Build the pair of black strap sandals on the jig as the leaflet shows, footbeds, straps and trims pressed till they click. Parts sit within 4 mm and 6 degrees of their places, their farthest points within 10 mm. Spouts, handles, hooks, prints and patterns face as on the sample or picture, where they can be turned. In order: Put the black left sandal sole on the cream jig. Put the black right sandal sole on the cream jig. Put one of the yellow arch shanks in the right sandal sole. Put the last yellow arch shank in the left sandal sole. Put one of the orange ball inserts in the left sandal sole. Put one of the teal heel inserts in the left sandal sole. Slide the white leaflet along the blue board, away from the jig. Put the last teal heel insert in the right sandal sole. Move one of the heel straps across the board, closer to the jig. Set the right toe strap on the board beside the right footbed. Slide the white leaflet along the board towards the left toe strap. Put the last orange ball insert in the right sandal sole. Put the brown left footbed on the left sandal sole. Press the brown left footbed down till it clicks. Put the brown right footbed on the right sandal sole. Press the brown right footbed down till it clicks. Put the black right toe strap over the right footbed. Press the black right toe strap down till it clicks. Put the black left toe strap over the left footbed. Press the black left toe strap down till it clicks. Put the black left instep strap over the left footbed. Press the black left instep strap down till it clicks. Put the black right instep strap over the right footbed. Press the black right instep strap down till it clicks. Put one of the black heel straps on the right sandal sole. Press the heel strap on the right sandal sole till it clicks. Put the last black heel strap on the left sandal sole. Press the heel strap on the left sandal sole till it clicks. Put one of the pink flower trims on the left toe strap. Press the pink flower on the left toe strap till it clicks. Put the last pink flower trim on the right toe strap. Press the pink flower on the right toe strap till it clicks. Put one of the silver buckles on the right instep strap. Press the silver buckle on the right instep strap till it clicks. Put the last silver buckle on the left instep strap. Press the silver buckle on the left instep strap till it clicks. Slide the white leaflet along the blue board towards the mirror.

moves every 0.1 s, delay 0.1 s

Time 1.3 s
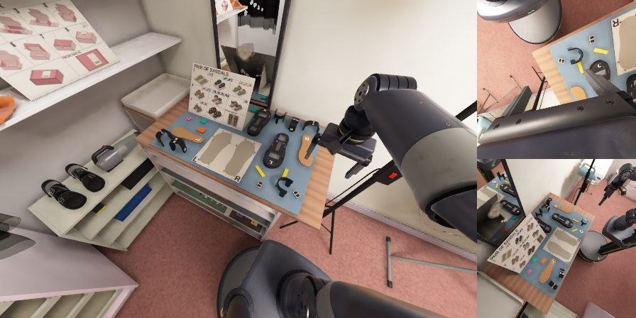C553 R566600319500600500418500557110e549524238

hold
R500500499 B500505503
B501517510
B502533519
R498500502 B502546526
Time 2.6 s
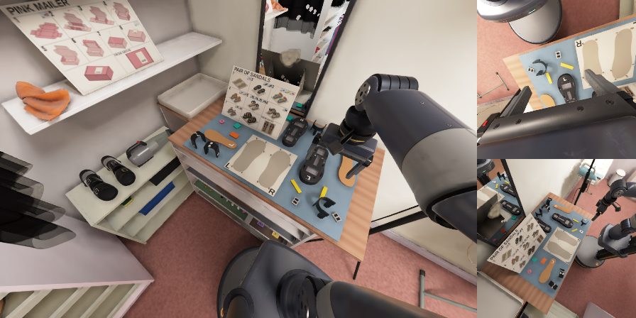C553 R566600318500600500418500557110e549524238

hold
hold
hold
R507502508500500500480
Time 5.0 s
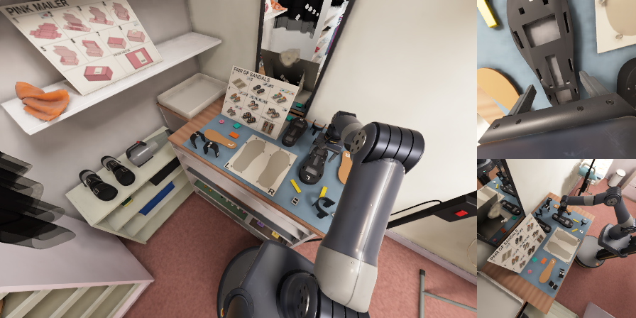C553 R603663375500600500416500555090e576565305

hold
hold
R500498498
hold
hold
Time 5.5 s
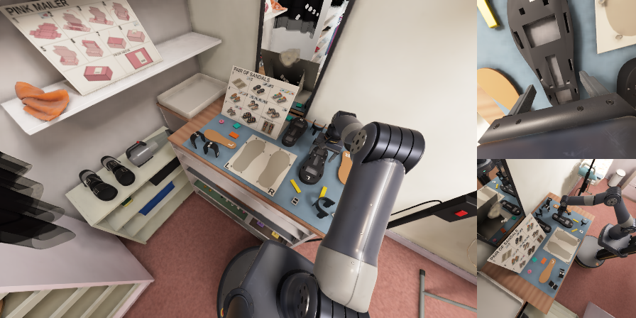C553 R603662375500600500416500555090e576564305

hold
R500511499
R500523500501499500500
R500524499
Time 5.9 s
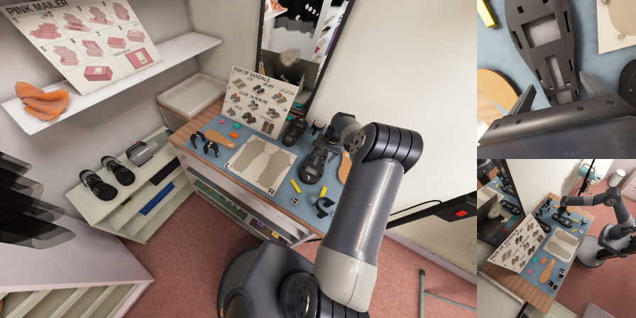C553 R603668375500600500416500554090e577567307

R500516499
R500507499
R500502499
hold
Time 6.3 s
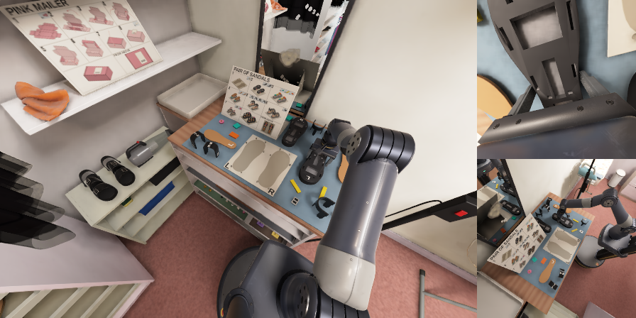C553 R603672375500600500416500554090e577569308

hold
R500499499500500500460
R500499499500500500460
R500499499500500500460
R500499498500500500460
R500499498500500500490
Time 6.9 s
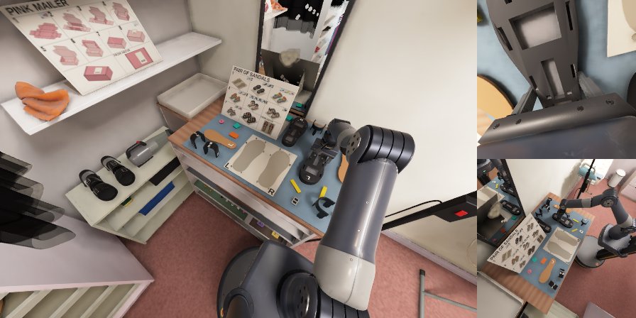C553 R603672375500600500416500554080e577569308

R500499498500500500490
R497494499500497500490
R491486499500492500500
R482480500500484500500
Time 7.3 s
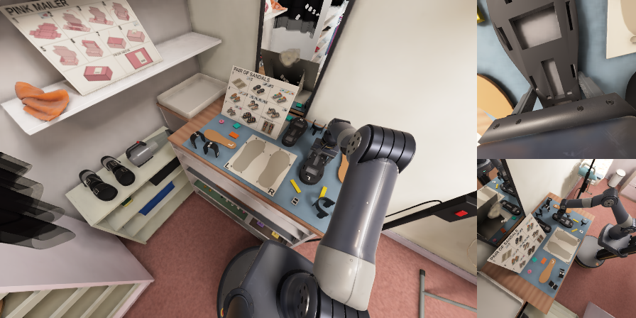C553 R601670375500600500413500550080e576567307

R473479501500475500500
R468483501500470500500
R466486501500468500500
R466490501499468501500
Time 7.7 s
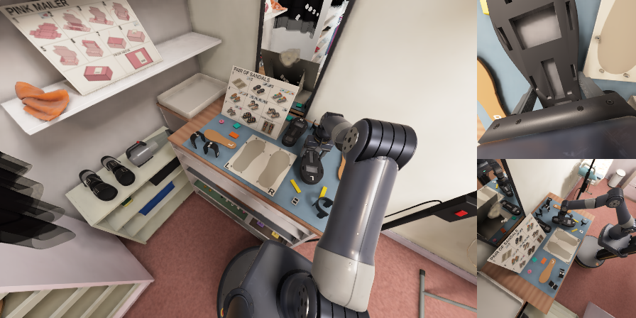C553 R588663376500600501400500510080e569561305

R466491501499468501500
R466492501500467500500
R466492500500468500500
R467493500500468500500
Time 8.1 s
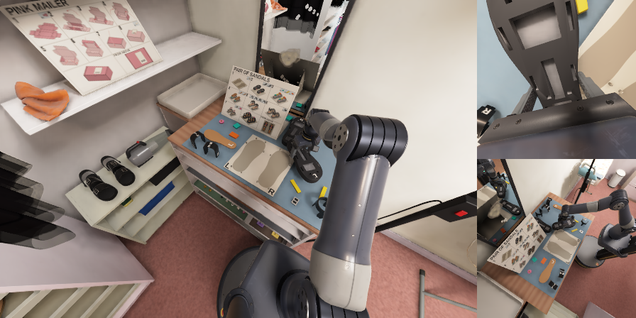C553 R573660377500600500408500462080e561558305

R467494501500468500500
R466494501500468500500
R466495500499468500500
R466496500499468500500
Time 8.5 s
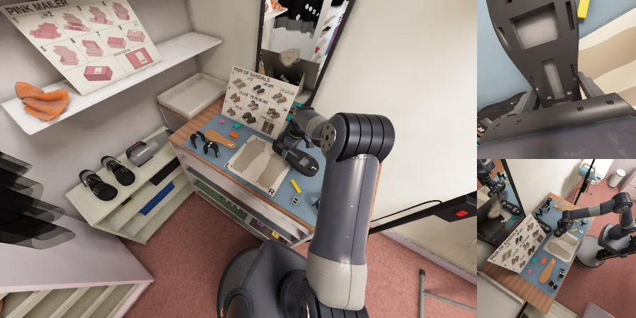C553 R559658377500600500436500423080e554557304

R466496501500468501500
R467497501500468501500
R467497501500468500500
R466498500500468500500
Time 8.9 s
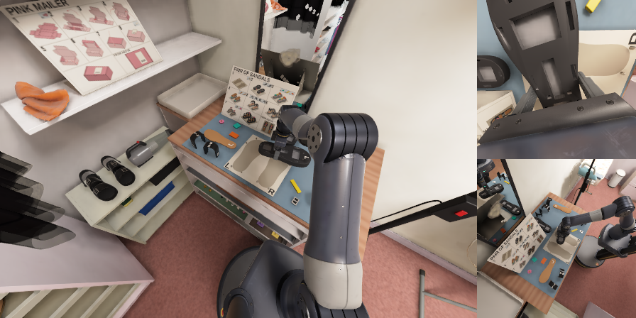C553 R544657378500600499480499402080e547557305

R466498500500468500500
R467499501500468500500
R467500501500468500500
R467501501500468500500
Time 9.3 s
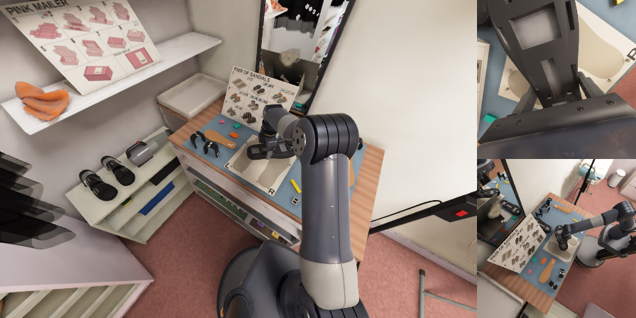C553 R529657378500600499528499404080e539558305

R467502500500468500500
R466505501501467500500
R467508501501468501500
R472510501500474501500
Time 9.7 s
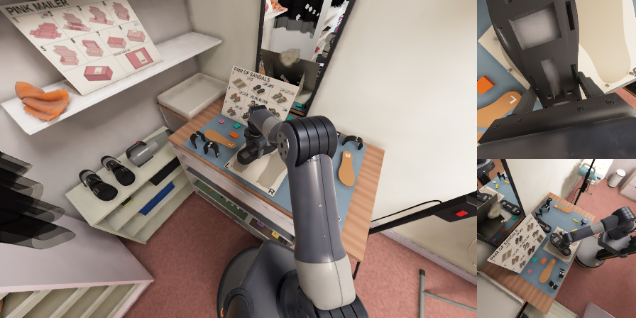C553 R515660379500600500570500429080e532562307

R481513500500482500500
R490510499501490500500
hold
R500499499500499500500
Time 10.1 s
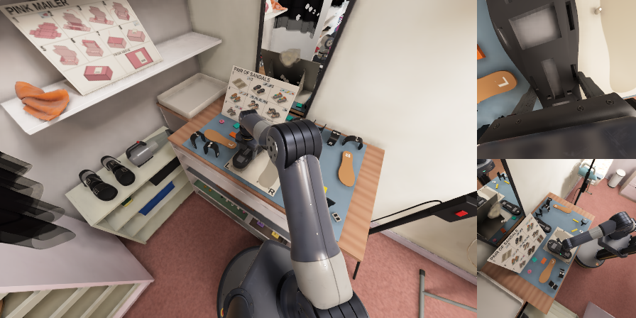C553 R509665379500600500582500443080e529565308

hold
hold
R500501498501499500500
R499504498
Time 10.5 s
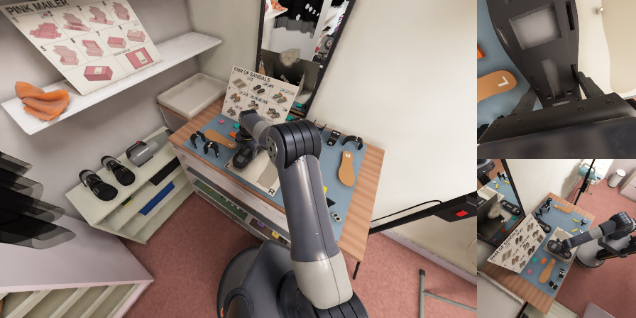C553 R509665379500600500582500443080e529565308

R499506498501499500500
R500507499
R500507499
R500507499
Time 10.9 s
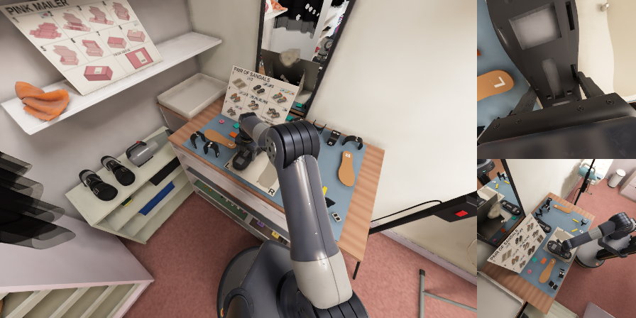C553 R509668379500600500583500444080e529566309

R500505499
R501503499
hold
hold
R500501499500500500510
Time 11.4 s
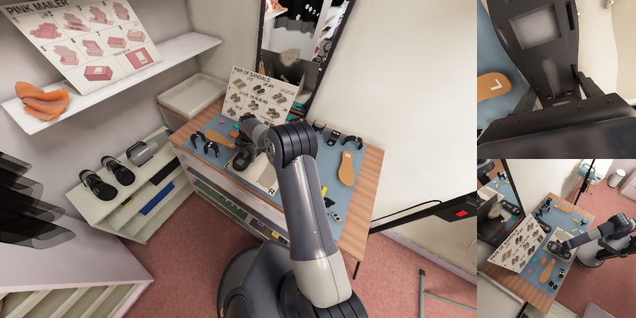C553 R509670379500600500583500444080e528567309

R500501499500500500509
hold
hold
R501492499
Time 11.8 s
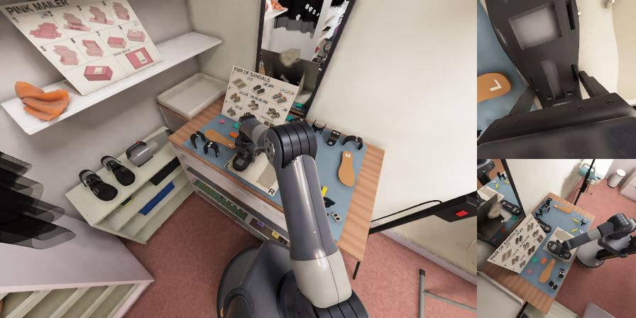C553 R508671379500600500583500444089e528568310

R501481499
R503468500501500499500
R507456500
R522458501504500498500
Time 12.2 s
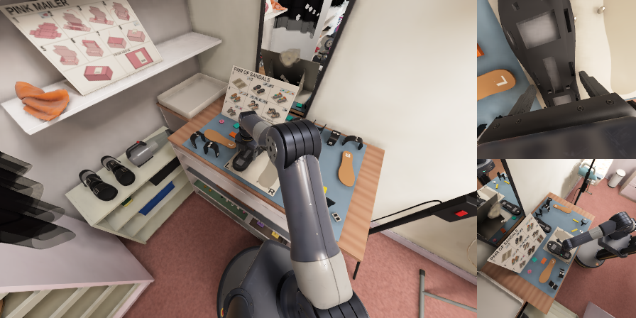C553 R509661379501600501583500444089e530562306

R544472502507500496500
R559486504509500494500
R563492507510500492500
R562496511511500492500
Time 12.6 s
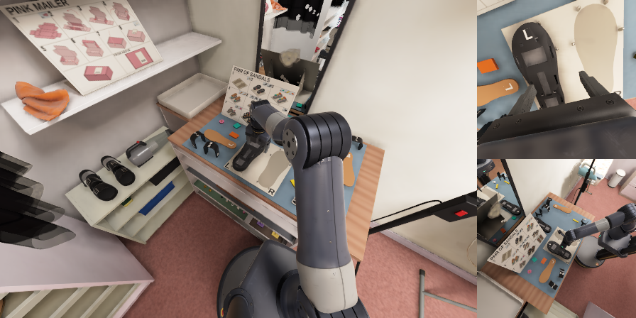C553 R529650381507599512583501444089e539553300

R562498516512500491500
R561501522513500491500
R557502528515500490500
R553505534515500489500
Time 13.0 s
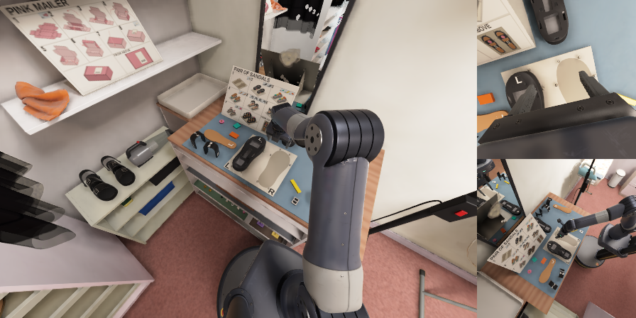C553 R555650390519594529583501444089e547552301

R547508541516500489500
R539511546516500490500
R529515548515500490500
R519517541512500492500
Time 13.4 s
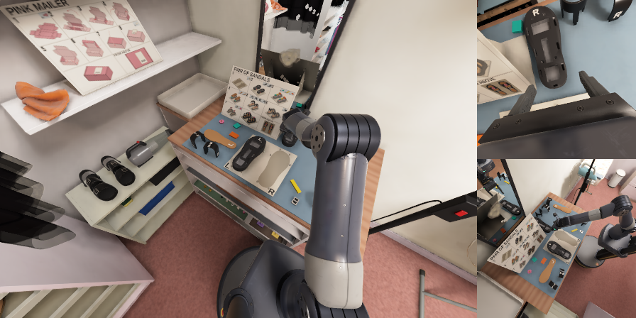C553 R574654408533581549583500444089e552564310

R509517527508500495500
R503512513505500497500
R500505505
hold
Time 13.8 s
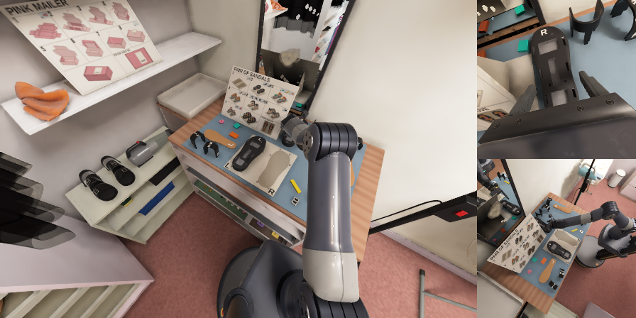C553 R578661419538573557583500444089e553572314

hold
hold
R500513499
R500525499500500501500
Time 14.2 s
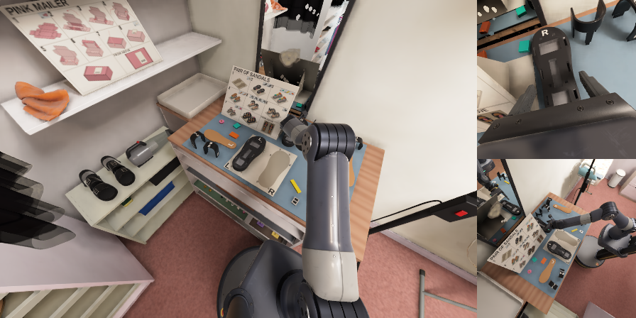C553 R578663419538573557583500444089e553573315

R500525499
R500516499
R500509498
hold
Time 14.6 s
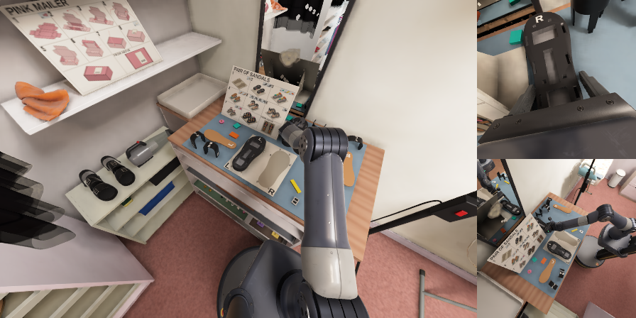C553 R578671419538573557583501444089e553578318

hold
R500498499500500500460
R500499499500500500460
R500499499500500500460
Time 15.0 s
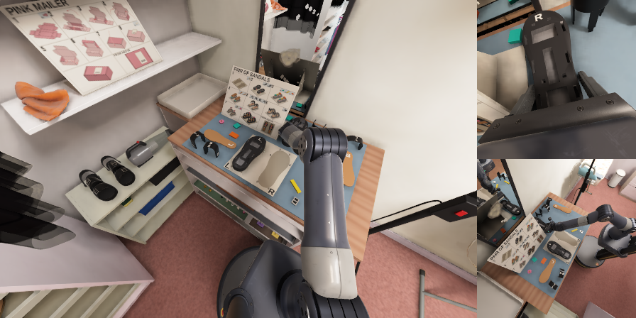C553 R578671419538573557583501444079e553578318

R500499498500500500460
R500497498500500500490
R497487493500500500490
R492475486500500500490
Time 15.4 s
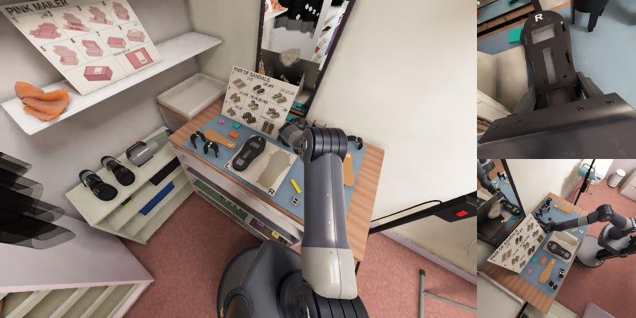C553 R577670418538574556583501444079e552576316

R483469471
R474472456
R469478447
R467486444
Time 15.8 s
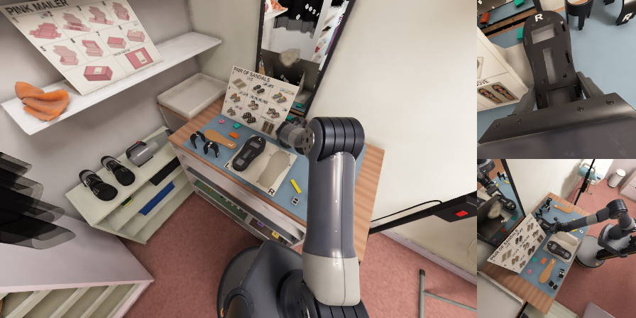C553 R567659401538573557583501444079e547558306

R466492442
R466496442
R465499441
R466503442
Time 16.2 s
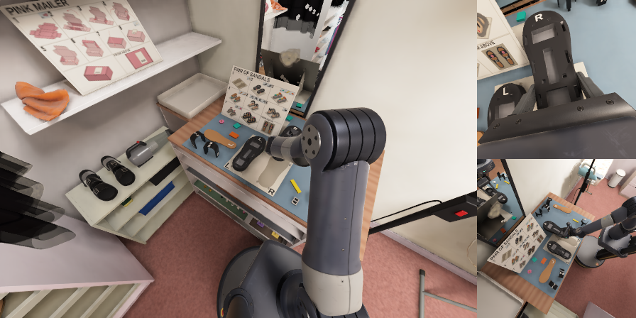C553 R553657377538573557583501444079e539546293

R467507443
R470511448
R477514461
R486516476500501500500
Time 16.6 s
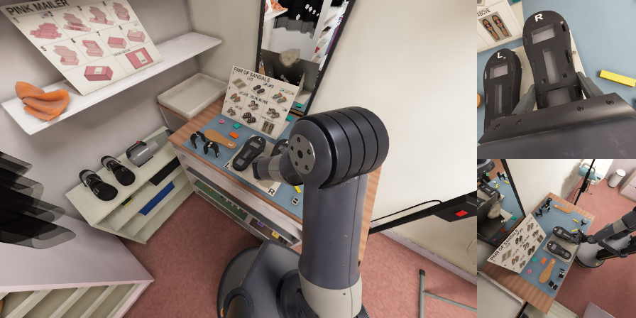C553 R540661356538573557583501444079e531543287

R494511488
hold
hold
hold
hold
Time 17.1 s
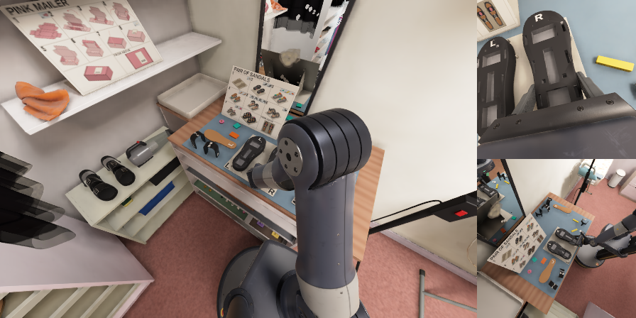C553 R539664353538573556582501443079e529544288

hold
hold
R501500500
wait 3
R501501500501500499500
R501504500501500498500
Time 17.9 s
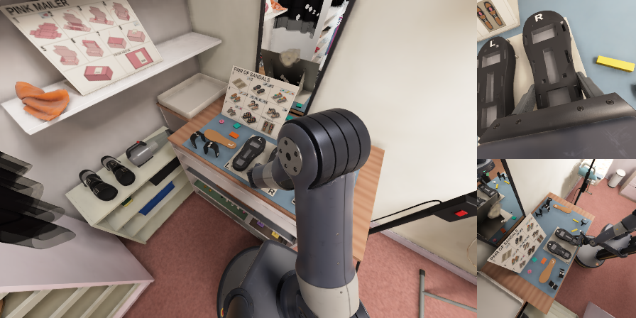C553 R539665353538573556582501443079e529544289

R500507500
R500507500
R500507499
R501508499
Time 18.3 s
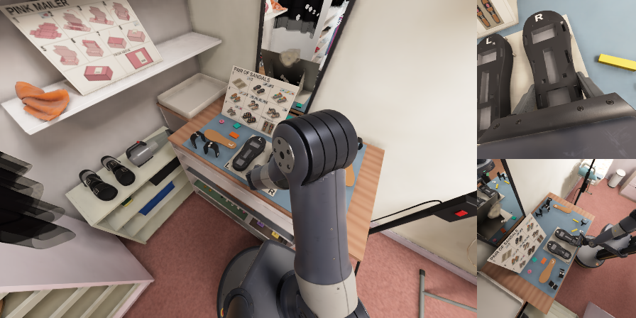C553 R539668354539572557582500443079e527547291

hold
hold
R500500499
hold
R500500499499500500510
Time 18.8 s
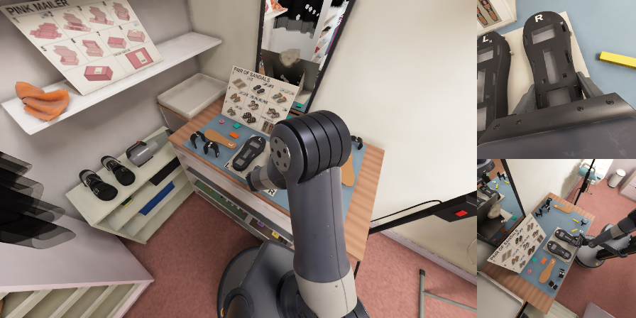C553 R539669354539572557582500443079e527548292

R500500499499500500507
hold
hold
R501498499
R501492499501500500500
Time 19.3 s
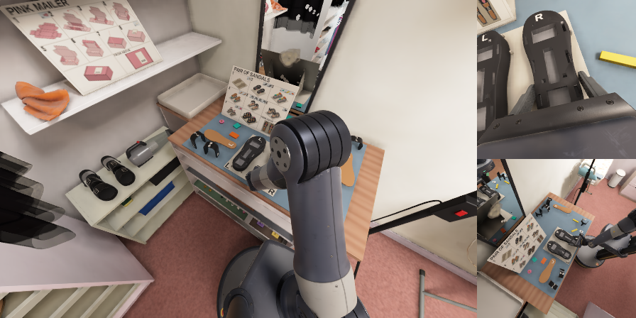C553 R539669354539573556582500443086e527548292

R501484499
R501481499
R501482500
R501489500
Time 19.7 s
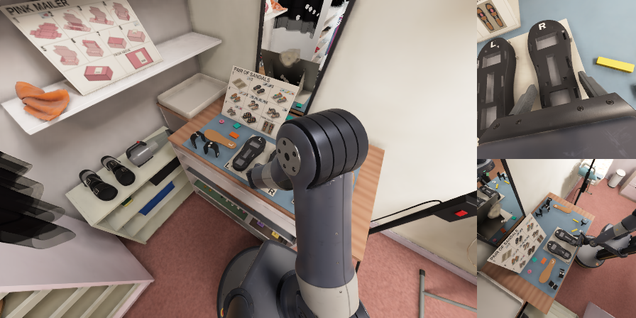C553 R539662354539573557582500443086e529543287

hold
hold
R500500499
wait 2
R505493497501506506460
